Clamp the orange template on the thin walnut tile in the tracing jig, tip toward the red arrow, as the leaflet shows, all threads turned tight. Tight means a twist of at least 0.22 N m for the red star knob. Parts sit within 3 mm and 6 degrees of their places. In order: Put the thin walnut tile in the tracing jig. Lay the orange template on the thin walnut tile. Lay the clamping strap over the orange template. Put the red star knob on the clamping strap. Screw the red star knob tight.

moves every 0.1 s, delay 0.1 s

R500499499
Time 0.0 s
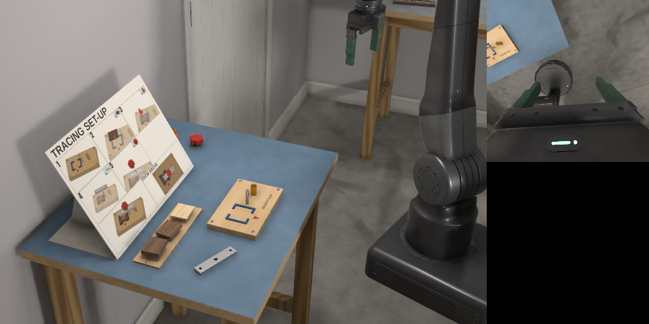C533 R574678643500600500564500577110e596591558

B500498502
B500494506
B500487512
R501500500 B500480519
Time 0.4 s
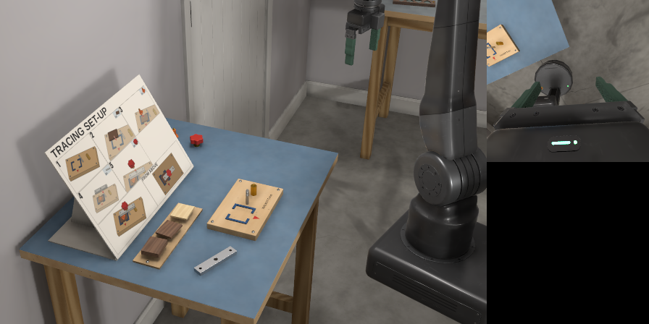C533 R573677644500600500563500578110e597591558

B500473525
B500467531
B501462537
B501456542
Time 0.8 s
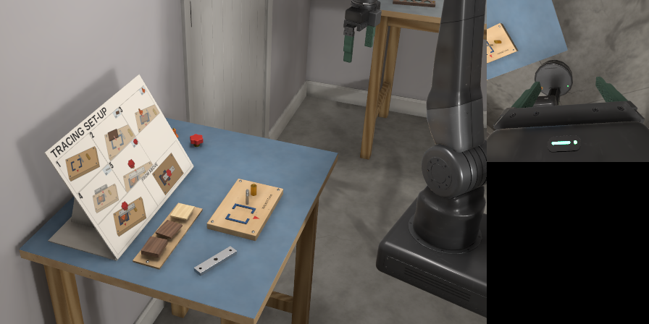C533 R572677649500600500557500582110e601591565

B501451547
B502446552
B502442556
B502438560
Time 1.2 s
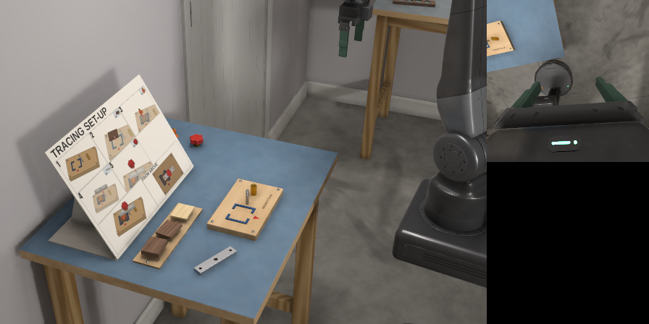C533 R567677658500600500544500590110e608591579

B503434564
B503431566
B503429568
B503428570
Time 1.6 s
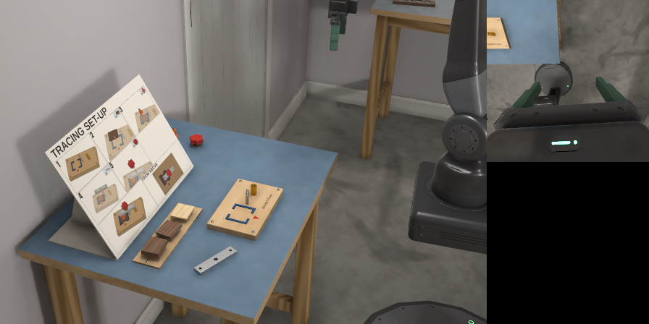C533 R560677670500600500526500596110e615591599

B504427571
B504426571
B504425571
B504426571
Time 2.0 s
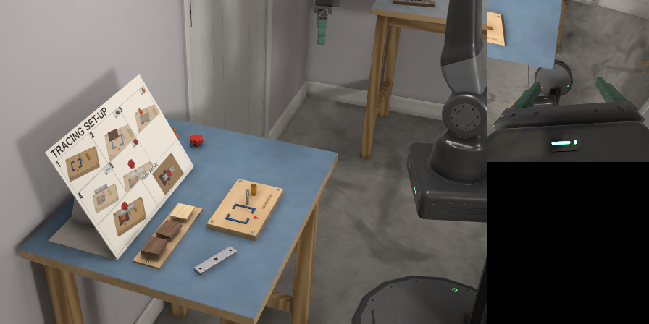C533 R549677680500600500505500600110e618591622

B503428570
B503430568
B503432565
B503435562
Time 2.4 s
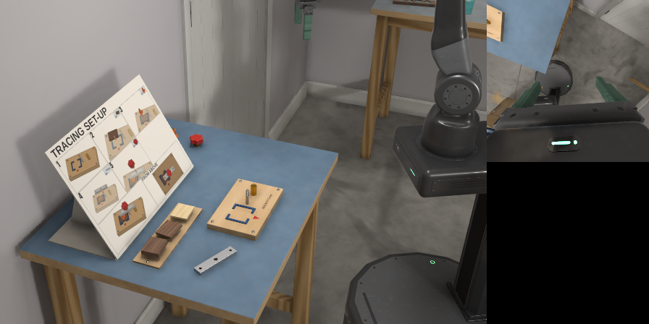C533 R536677688500600500485500599110e616591646

B502439559
B502443555
B502447551
B502452546
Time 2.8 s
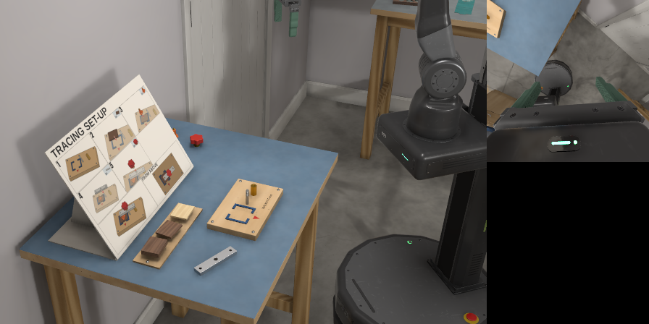C533 R523677693500600500466500594110e608591669

B501458541
B500464536
B500469530
B500475523
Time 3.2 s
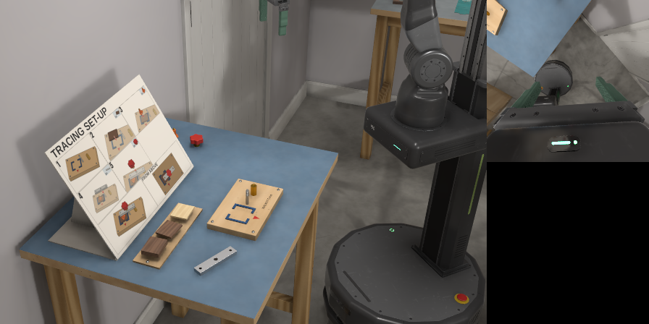C533 R516678694500600500457500590110e604591677

B500482517
B500489511
B500495505
hold
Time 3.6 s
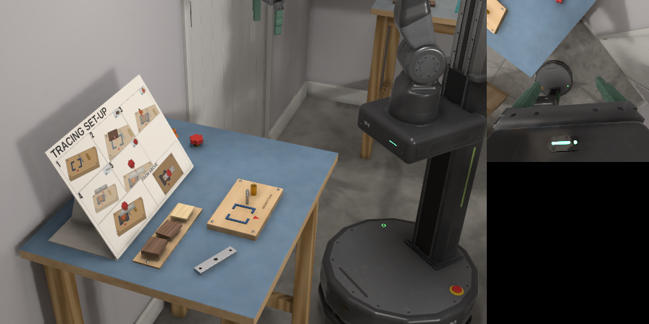C533 R513677694500600500453500588110e601591683

hold
R501501500
R501506500e500506500
R501512500e500514500
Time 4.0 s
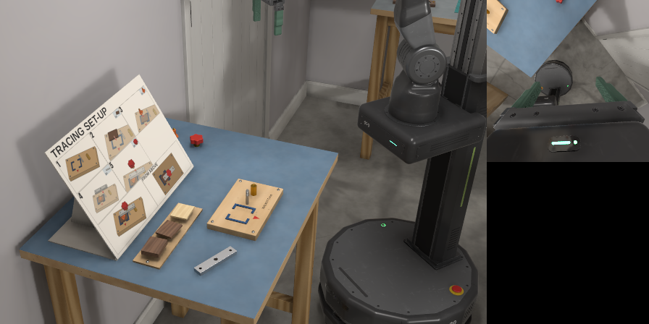C533 R513679694500600500453500588110e601592683

R501519500e500520500
R501524500e499522500
R501526499e499522500
R500524499e499522500
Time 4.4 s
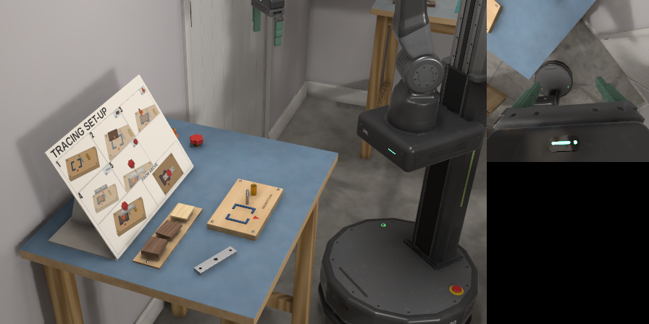C533 R513687694500600500453500588110e601599683

R501521500e500521500
R501520500e500521500
R501519500e500521500
R501520499e500521500
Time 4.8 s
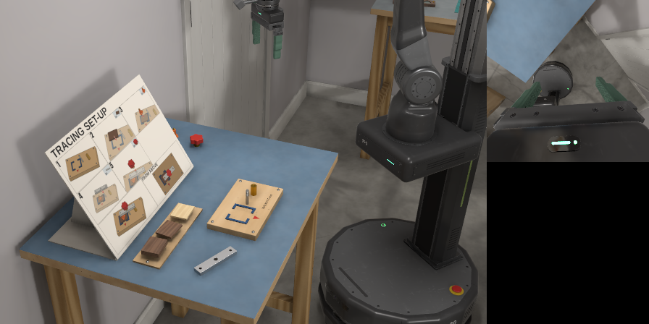C533 R513697694500600500453500588110e600608683

R501520500e500521500
R501521500e500521500
R501520500e500521500
R501517499e501521500
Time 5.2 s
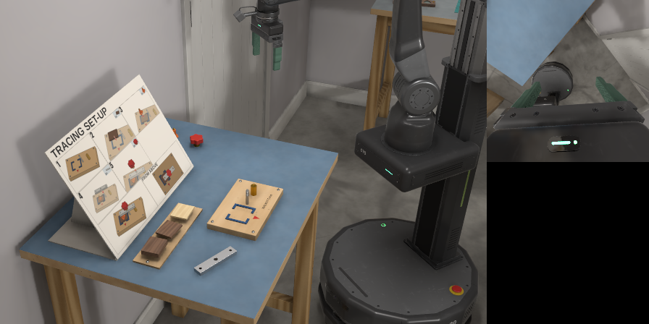C533 R513707694500600500453500588110e600619683

R501511499e502518500
hold
hold
R501500500
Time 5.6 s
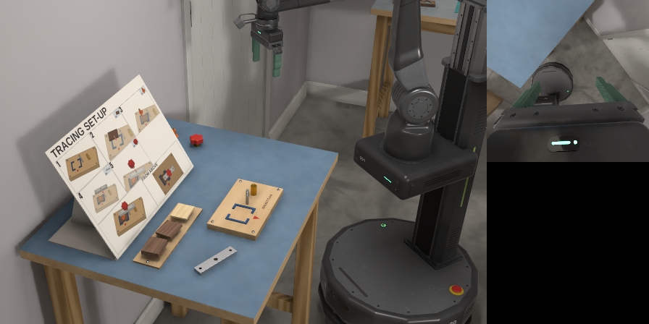C533 R513710694500600500453500588110e601624683

hold
hold
R498500494500499501460
R494500487499498502460
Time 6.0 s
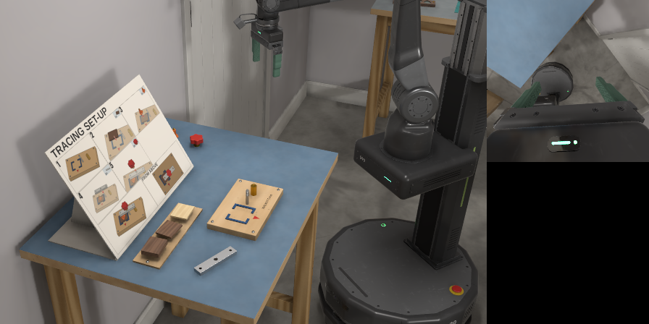C533 R513710694500600500453500588110e601623683

R489500475498497504460
R484501465496495506460
R480502455495494507500
R477502450495493508500
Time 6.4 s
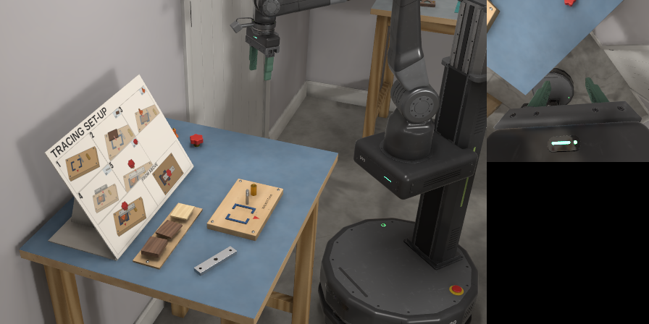C533 R507710682494600496448500585060e600624681

R476503447495493509500
R476504446494493509500
R476505446493492508500
R476506447493492508500
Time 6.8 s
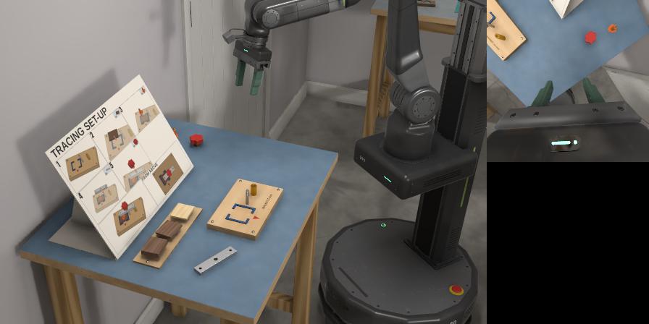C533 R497712659483598487439500579060e595625676

R476508447493493508500
R477509447493493508500
R477510447493492507500
R477510448493492507500
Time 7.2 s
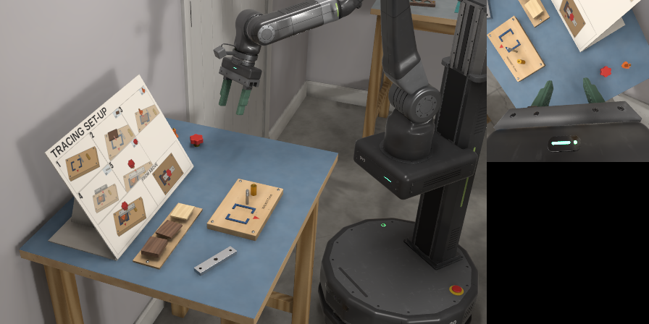C533 R487716637475594476431500572060e588628670

R477511448492493507500
R477512448492493507500
R477514449492493507500
R478515449492493507500
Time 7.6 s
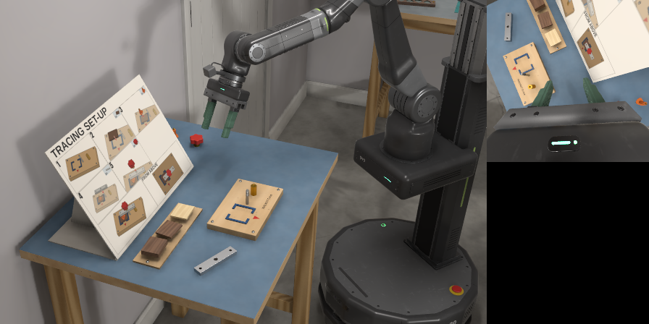C533 R476721614470588463423500564060e579634661

R479515449492493507500
R479516449492493506500
R478517450491493505500
R478518450491493505500
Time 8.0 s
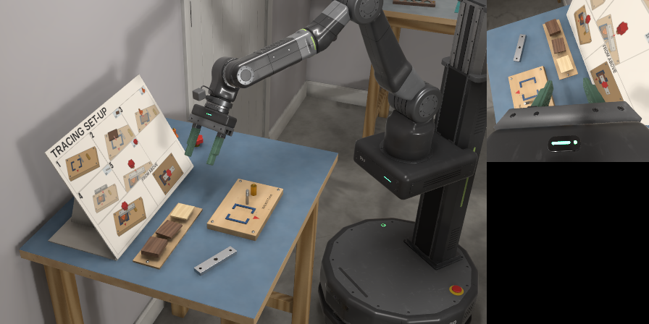C533 R467728592467580451417500556060e569642652

R479519451492493506500
R480520453492493506500
R482521458492494504500
R484522465493495503500
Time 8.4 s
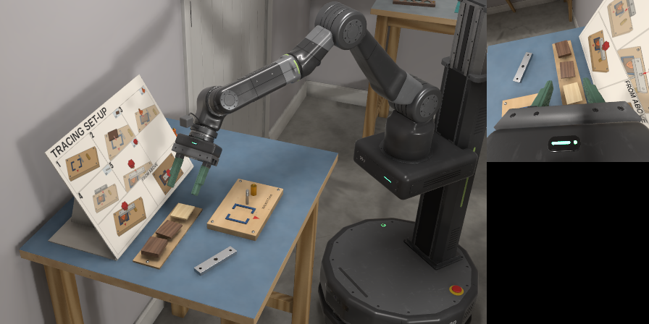C533 R458737571467572438412500547060e558655642

R489521475495497503500
R493518484
R497512492499499501500
R499509497
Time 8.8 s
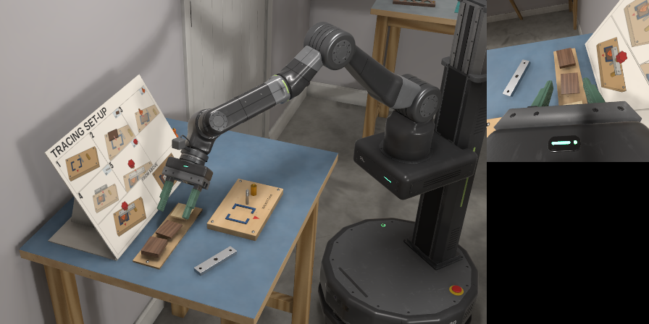C533 R454745561467567434410500544060e551666636

hold
hold
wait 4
R501498501
hold
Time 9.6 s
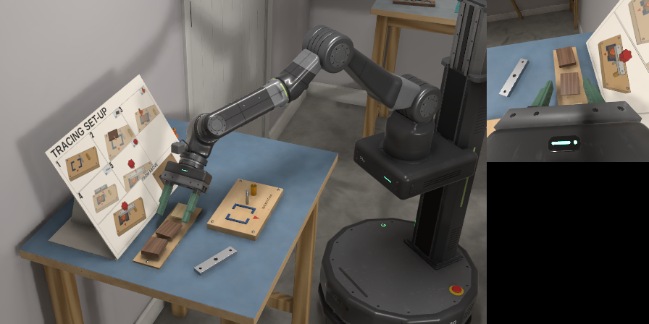C533 R453747561468567433410500543060e550668635

hold
hold
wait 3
R500502499
R498506497499501500500
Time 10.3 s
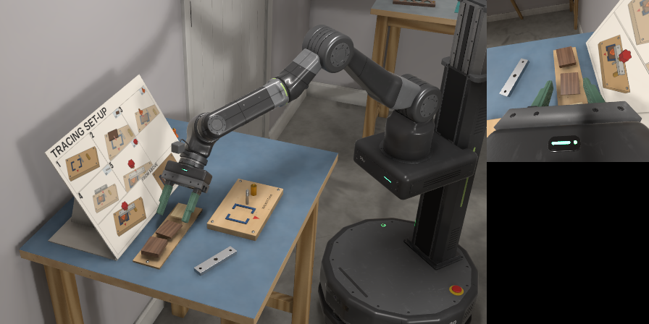C533 R453747561468567433410500543060e550668635

R496510494
R495511493
R496509495
R498505497
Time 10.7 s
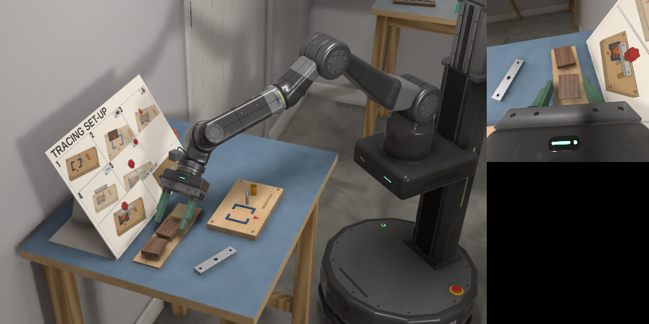C533 R451751558467567433410500544060e548672634

R499502499
hold
hold
R501498501500501500476
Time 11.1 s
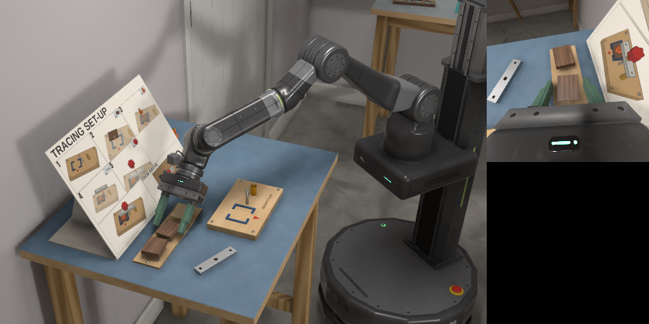C533 R451753557467567433410500544060e548674633

hold
R501499500
hold
hold
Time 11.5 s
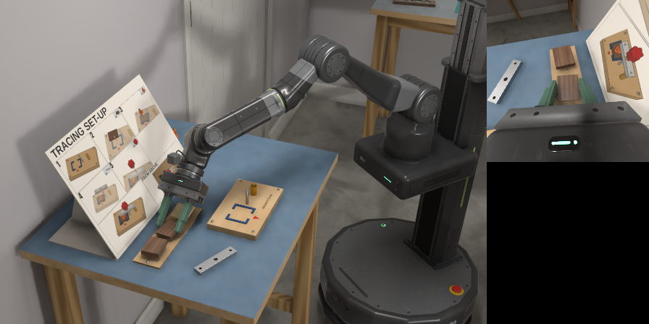C533 R451752557467567433411500545043e548673633

hold
R501496501
R502492501500500500490
R508487503500499500500
R516485506
R526484510500498500500
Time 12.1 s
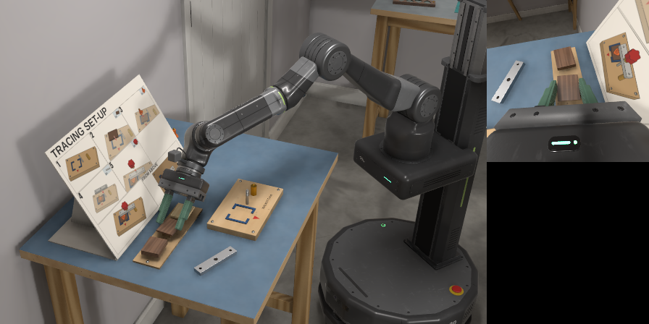C533 R452750558467567433410500544043e549671633

R536486513500498500500
R544489515500498500500
R549493517500497500500
R551498518501497500500
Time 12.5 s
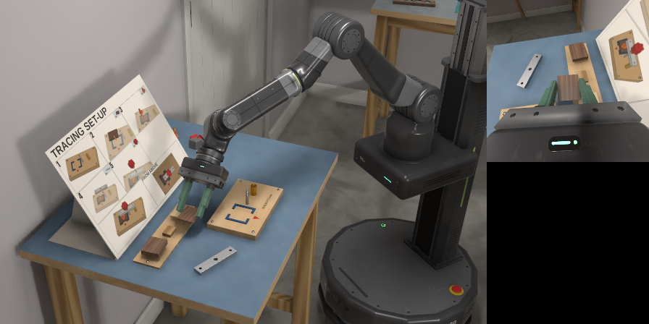C533 R469744564469566432409500542043e561654640

R550501517501497500500
R545505515500497499500
R537508513500497499500
R526510510
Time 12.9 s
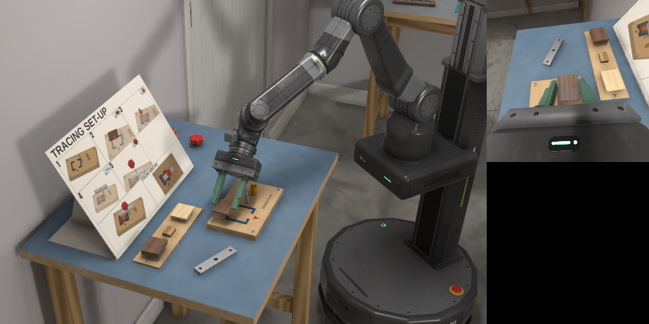C533 R487745570471567431408500539043e569646644

R517511506
R508509503500499500500
R503506501
hold
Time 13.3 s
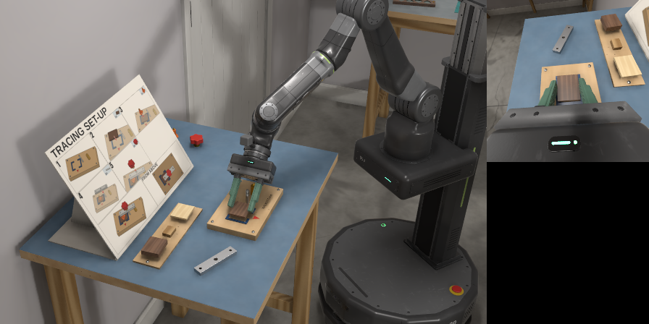C533 R495749572472567431407500537043e571644645

R500500501
hold
hold
hold
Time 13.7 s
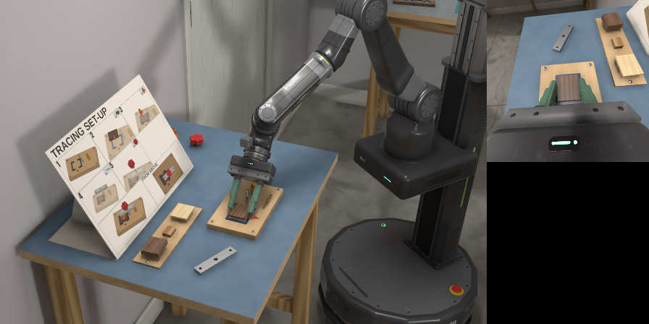C533 R495750573473567431407500537043e570644645

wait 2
R501500501502500502500
R500500501504500503500
R500501501504501502500
R501502500502501502500
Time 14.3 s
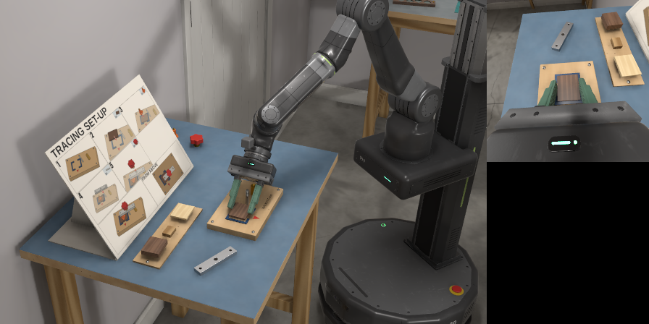C533 R494750573471569433407496537043e571644644

R502501499501500501500
R502500499
R501500500498500499500
R501501500496500498500
